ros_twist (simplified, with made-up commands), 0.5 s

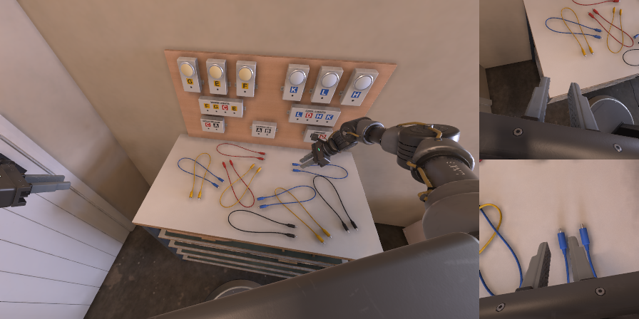R 587 -435 69, 19 54 -82, 94 -34 0, 25. L 487 391 337, 44 -50 -74, -75 -67 0, 25. Base. Head -13 50. Camera 125 -17 746, 63 -14 -77, -22 -98 0

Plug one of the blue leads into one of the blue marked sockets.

right_twist: {linear: {x: 0.008, y: 0.021, z: -0.059}, angular: {x: 0.00, y: 0.00, z: 0.00}}
right_gripper: {position: 0.025}
left_twist: {linear: {x: 0.000, y: 0.000, z: 0.000}, angular: {x: 0.00, y: 0.00, z: 0.00}}
left_gripper: {position: 0.025}
cmd_vel: {linear: {x: 0.000, y: 0.000}, angular: {z: 0.000}}
head: {pan: 0.00, tilt: 0.00}
